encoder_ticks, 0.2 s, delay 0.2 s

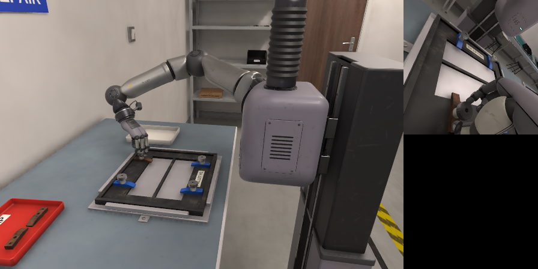R joints 112 41 49 79 144 88 54, 458 -185 43, 1 0 -100, -83 56 -1, 20, tips 12 17 104, 12 63 106, 5 37 62, -9 34 55. Torso joints 707. Base. Camera 124 589 458, 15 -91 -40, -99 -16 0
3321,2519,2600,2943,3685,3054,2664,20,12,17,104,12,63,106,5,37,62,-9,34,55,707,0,0,2048

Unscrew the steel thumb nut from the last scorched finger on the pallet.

3481,2723,2474,3188,3685,2637,3225,20,12,16,104,12,62,106,5,37,62,-9,34,55,707,0,0,2048
